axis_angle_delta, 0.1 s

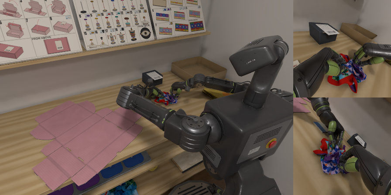R 571 -52 769, 19 12 -98, 84 49 22, 0, tips 16 39 126, 24 52 126, 8 52 128, -10 43 56, -22 42 51. L 594 21 774, -31 -76 -57, -93 38 0, 0, tips 16 -42 123, 24 -52 126, 6 -49 123, -9 -38 58, -20 -38 55. Base. Camera -291 546 1466, 75 -34 -57, -40 -91 2

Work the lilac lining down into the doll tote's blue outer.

right position: -0.1 0.0 0.1; rotation: -0.76 0.32 0.57 0.9; thumb: 0.2 3.2 -1.4; index: -0.4 -1.4 -0.6; middle: -0.3 -1.7 -1.0; ring: 0.0 0.0 0.0; little: 0.0 0.0 0.0
left position: 0.0 0.0 0.0; gripper: 0.0; thumb: 0.5 -3.9 -2.4; index: -0.7 2.2 -1.2; middle: -0.1 1.6 -1.0; ring: 0.0 0.0 0.0; little: 0.1 0.1 0.0
base: 0.0 0.0 0.0
